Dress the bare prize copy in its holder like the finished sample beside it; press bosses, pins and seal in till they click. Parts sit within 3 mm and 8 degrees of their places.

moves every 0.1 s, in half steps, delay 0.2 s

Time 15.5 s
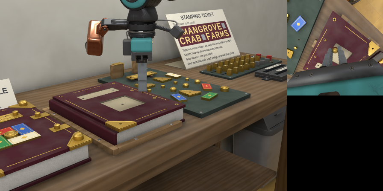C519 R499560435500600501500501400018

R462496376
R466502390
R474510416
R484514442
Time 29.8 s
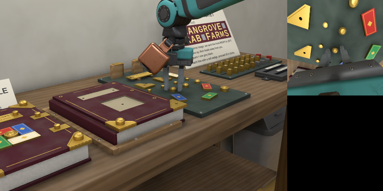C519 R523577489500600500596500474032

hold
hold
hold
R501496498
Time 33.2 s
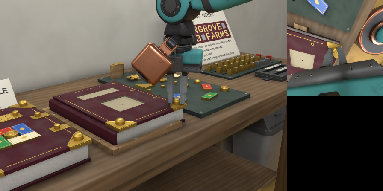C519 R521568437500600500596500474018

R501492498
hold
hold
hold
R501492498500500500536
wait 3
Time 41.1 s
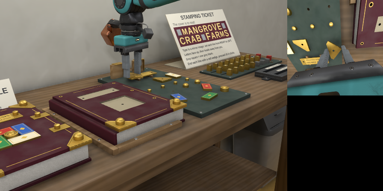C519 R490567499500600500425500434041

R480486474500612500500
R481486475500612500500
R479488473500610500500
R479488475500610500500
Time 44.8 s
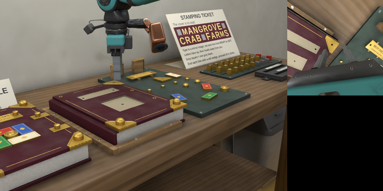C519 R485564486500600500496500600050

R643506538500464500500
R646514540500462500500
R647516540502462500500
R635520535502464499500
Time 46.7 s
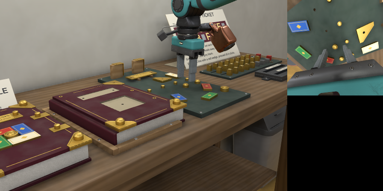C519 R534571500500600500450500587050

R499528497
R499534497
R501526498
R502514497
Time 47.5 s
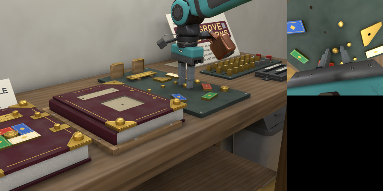C519 R534577499500600500450500587032

hold
hold
hold
R501496498
R501486498
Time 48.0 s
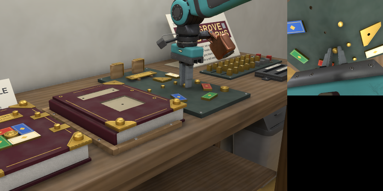C519 R534577499500600500450500587018

R498474496500498500500
R480462491500484500500
R454456483500468500500
R419456475500448500500
R392456467500432500500
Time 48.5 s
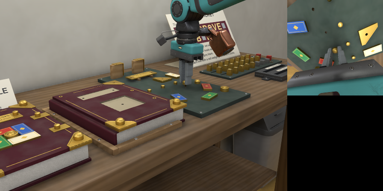C519 R532573499500600500446500584018

R370460460502420501500
R360464456500414503500
R356468455500410503500
R357472454498410501500
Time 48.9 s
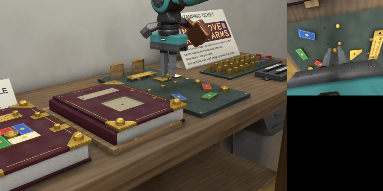C519 R514566493501600500417501556018

R365478456500412500500
R380484461501418502500
R406492471500430502500
R434500480498446502500
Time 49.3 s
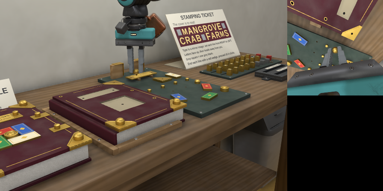C519 R489561486501600500400501505018

R463502490498468502500
hold
R499498498500496502500
hold
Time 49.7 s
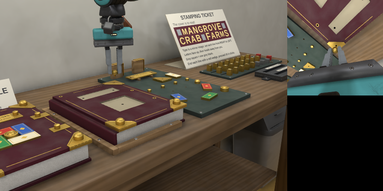C519 R478562483501600500403500475018

hold
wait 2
R504496501
hold
hold
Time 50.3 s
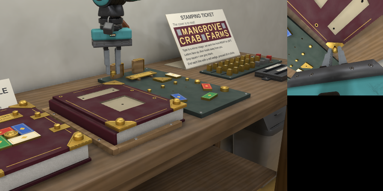C519 R478562482500600500403500474018

R502498501
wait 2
R502510499
R502520499
R502526499
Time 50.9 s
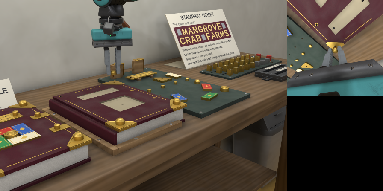C519 R478562483500600500403500474018

R502524501
R502522501
R502522501
R502522499
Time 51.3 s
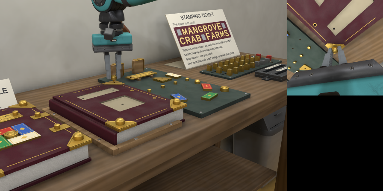C519 R478566483500600500403500474018

R502520499
R502522499
R502520501
R502508499
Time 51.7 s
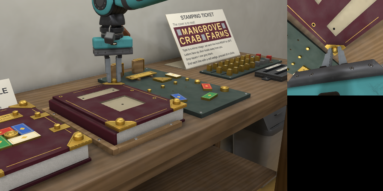C519 R478568483499600500403499474018

R502496499
R502494499
hold
hold
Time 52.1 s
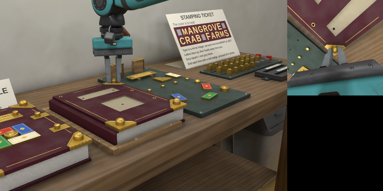C519 R478568483500600500403500474018

R502494499502500501536
hold
hold
hold
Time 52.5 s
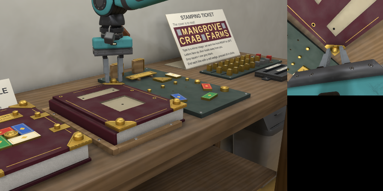C519 R478568483500600500403500474049

R502496501
R502486501
R505474503500498500500
R517468513500486500500
R536470528500470500500
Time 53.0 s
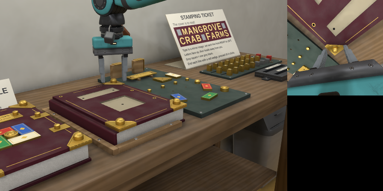C519 R478567483500600500403500474054

R559480550500448500500
R579492567500432500500
R593504577500422500500
R599510582500416500500
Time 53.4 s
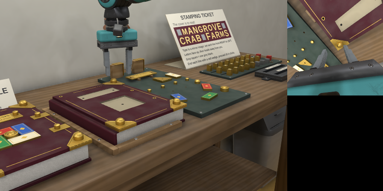C519 R484563488500600500411500455054

R601516582500414500500
R599520584500412500500
R592522577500416500500
R581524568502420499500
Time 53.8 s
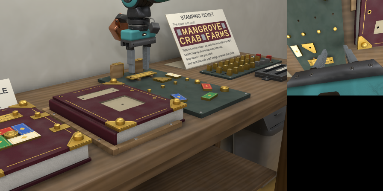C519 R501565503500600500443500418054

R562524552502432499500
R544522535502446499500
R524514518500466500500
hold
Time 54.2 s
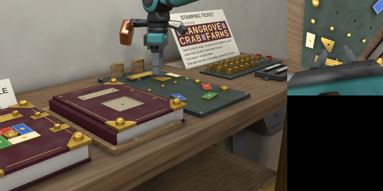C519 R514569514500600500486500401054

hold
hold
hold
hold
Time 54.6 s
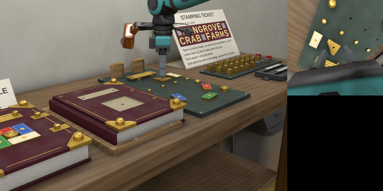C519 R516571516500600500496500400054

hold
hold
R500496498
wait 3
R500512498
R500524498
R500532498
R502524498
R502512498
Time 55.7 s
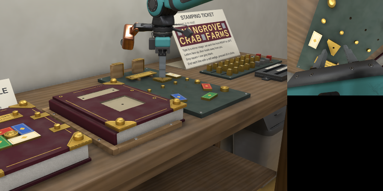C519 R516574516500600500496500400054

R502504498
hold
hold
hold
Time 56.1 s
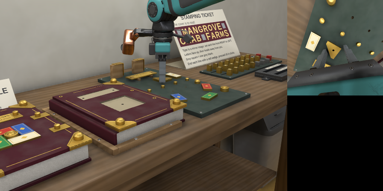C519 R516576516500600500496500400054

R500496498500500500483
hold
hold
hold
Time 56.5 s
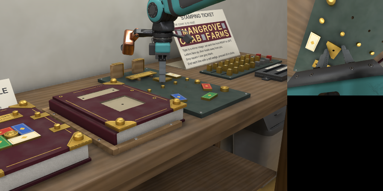C519 R516576516500600500496500400041

R502496498
R502486498
R500474496500502500500
R488456488500512500500
R473444475500524500500
R447440451500538500500
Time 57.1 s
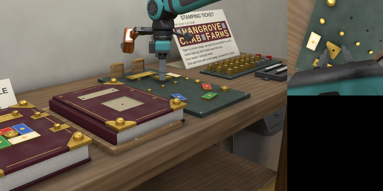C519 R516573515500600500494500400041

R423448429502550500500
R403458412502558500500
R392468403500562500500
R387476399500564500500
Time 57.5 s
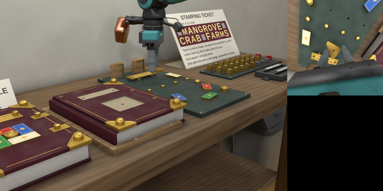C519 R504564505500600500468501405041

R386482398498566501500
R386490397500566500500
R386492399498566501500
R386496398501566502500
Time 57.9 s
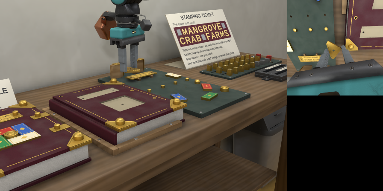C519 R484561488501600500434501425041

R386498399500566503500
R386502398499566502500
R388504399499566502500
R396506406500564500500
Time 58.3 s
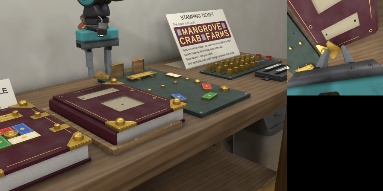C519 R464561470500600501410500457041

R409508416500560500500
R432510435500552500500
R451510454498540502500
R474506476498524502500
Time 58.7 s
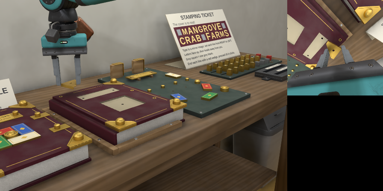C519 R447563455501600501400501492041

R490502490
hold
hold
hold
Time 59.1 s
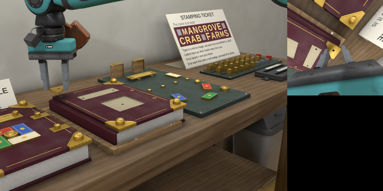C519 R444564452500600500400500502041

hold
hold
hold
R504496502
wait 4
R502508500
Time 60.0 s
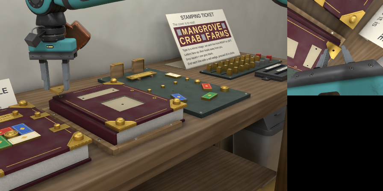C519 R444564452500600500400500502041

R502518500500502500500
R502526500
R504522500
R506514500
R510504500
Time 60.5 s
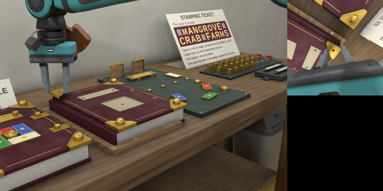C519 R444568452500600500400500503041

hold
hold
hold
R504498500500500500510
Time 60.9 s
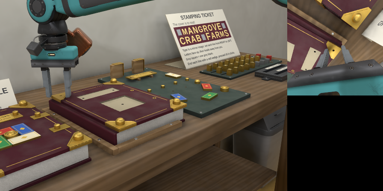C519 R444569452500600500400500503041

R504498500500500500509
hold
hold
R502492500
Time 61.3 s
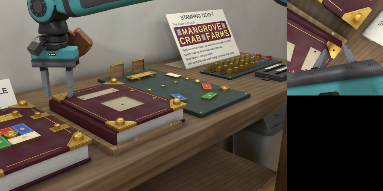C519 R445569452500600500400500503050

R502480500
R514470508500496500500
R539468519500490500500
R569474538500480500500
R596482553500472500500
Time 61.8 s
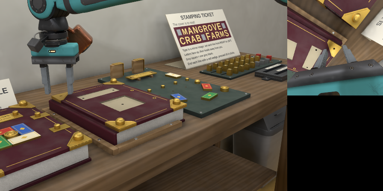C519 R447566454500600500400500501050

R618488567500466500500
R631494573500464500500
R638498576500462500500
R638500576502460500500
